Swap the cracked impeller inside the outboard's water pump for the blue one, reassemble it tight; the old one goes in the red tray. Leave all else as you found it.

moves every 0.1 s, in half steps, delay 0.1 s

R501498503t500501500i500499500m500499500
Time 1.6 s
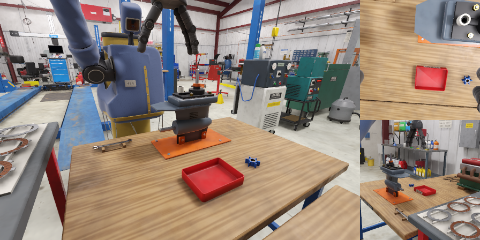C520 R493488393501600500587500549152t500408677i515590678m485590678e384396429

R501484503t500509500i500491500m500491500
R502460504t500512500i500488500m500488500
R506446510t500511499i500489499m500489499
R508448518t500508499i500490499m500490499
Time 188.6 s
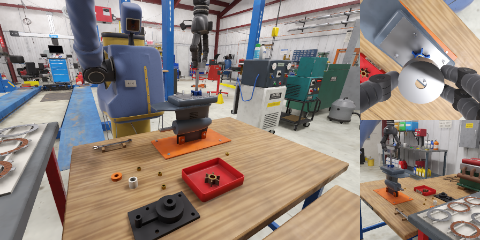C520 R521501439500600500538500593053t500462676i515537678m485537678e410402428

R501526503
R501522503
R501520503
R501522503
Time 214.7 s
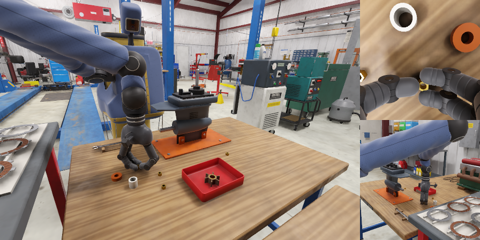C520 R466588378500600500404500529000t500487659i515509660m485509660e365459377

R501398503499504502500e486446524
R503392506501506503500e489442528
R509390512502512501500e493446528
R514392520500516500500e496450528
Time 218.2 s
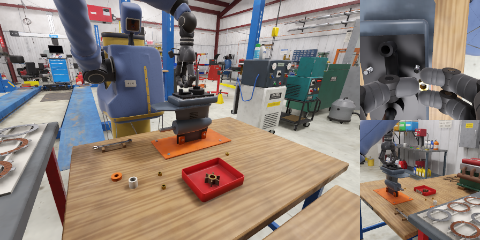C520 R509527443500600500460500592000t500487659i515509660m485509660e406416409

R488504477
R489504482
R496504495
R502506504
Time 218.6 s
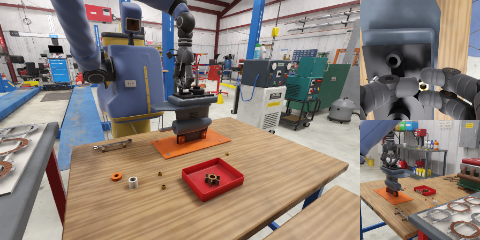C520 R507528440500600500460500592000t500487659i515509660m485509660e404417407

R502508504
R501508503
R499506502
hold
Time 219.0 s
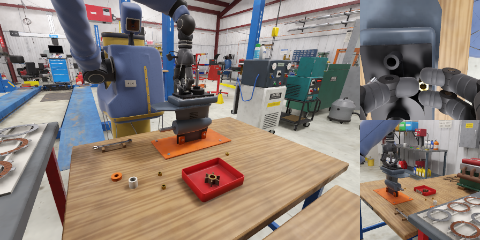C520 R507530440500600500460500592000t500487659i515509660m485509660e405418407

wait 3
Rt500502499i500498499m500498499
Rt500500499i500501499m500500499
Rt500497500i500505500m500505500
Rt500494500i500508500m500508500
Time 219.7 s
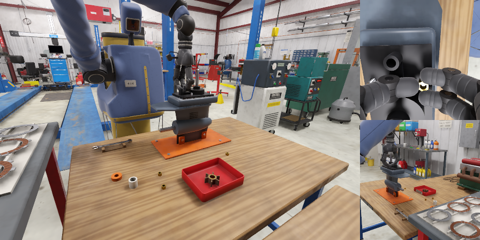C520 R507530440500600500460500592001t500487658i515511660m485510660e405419406

hold
Rt500496500
R501500503t500497500
Rt500497501
R501496503
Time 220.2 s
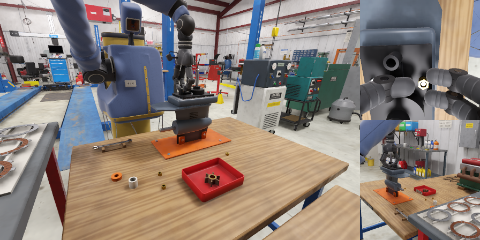C520 R507530440500600500460500592013t500482657i515517660m485517660e405419406

R501484503
R501470503
R500452500t500501500
R498444492500498500500e481474521
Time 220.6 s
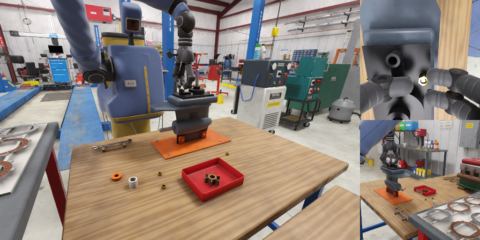C520 R507525439500600500460500592015t500480659i515517660m485517660e403416408

R489450466500496500500
R480464438500494500500
R471484413499492502500e457496494
R470500398499490502500e456482509
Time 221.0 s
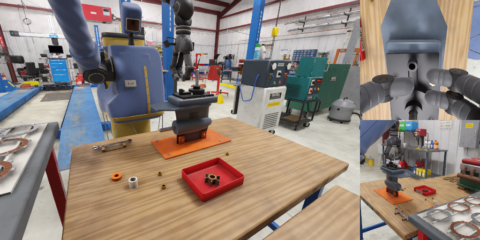C520 R503518427500600500457500590014t500481659i515517660m485517660e395413409

R469514397500490500500e458486509
R468522399498488499500
R467532401497488501500
R468540402497486501500
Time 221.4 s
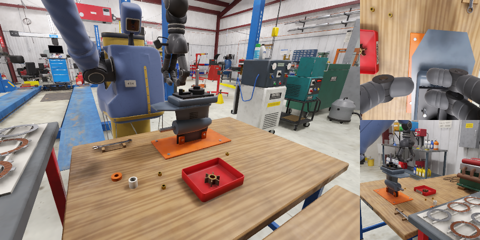C520 R497521408500600501450499586014t500481659i515517660m485517660e388412410

R471550405498486499500e479544456
R471558413498486499500
R473568418497488501500
R475576426497488501500
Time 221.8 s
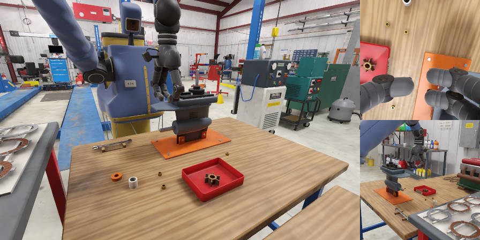C520 R490535386500600501441499581014t500481659i515517660m485517660e383421400

R481586436498488499500
R483594444498488499500e499550461
R488600461498490499500e509550464
R492604477497492501500
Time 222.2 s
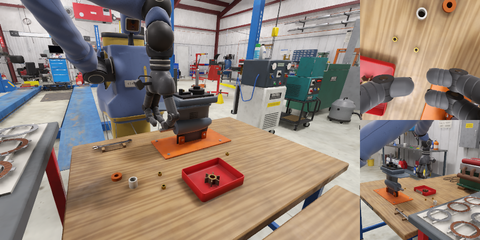C520 R486554373500600501434499575014t500481659i515517660m485517660e383431392

R494610490497494501500
R498608499
R499596502e508570458
R501578503e505566464
